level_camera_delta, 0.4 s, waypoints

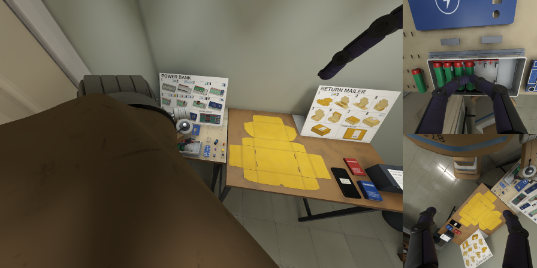R 202 85 107, 0 100 0, -50 0 87, 126, tips 0 -74 146, 0 74 147. L -106 647 427, -9 100 2, 98 9 -15, 0, tips 0 6 146, 0 -7 145. Base. Head 60 52. Camera 685, 0 79 61, 100 0 0

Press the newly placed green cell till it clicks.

R500500505500500500500 L498495501499500500520t500514500i500487502 B500500500
